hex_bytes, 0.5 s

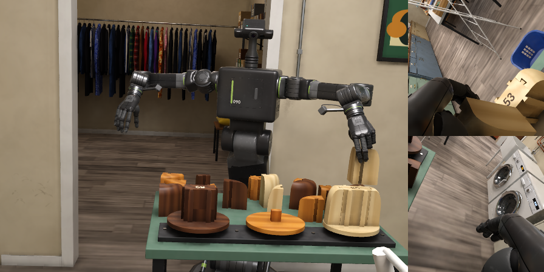R -297 361 1906, 0 100 0, -29 0 -96, 96, tips 15 -12 123, 21 106 124, 4 106 125, -13 107 122, -28 104 102. L 553 344 1489, 30 95 -1, 13 -3 99, 37, tips 14 -19 124, 25 -73 125, 7 -71 126, -10 -43 56, -22 -42 51. Base. Camera 623, 1 20 98, 100 -5 0

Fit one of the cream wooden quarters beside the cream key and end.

8008008008008008000008008008008008008008008008008008008008008008008187FE855800800800C3680D8037FF800800800800800800800800800800800800800800800
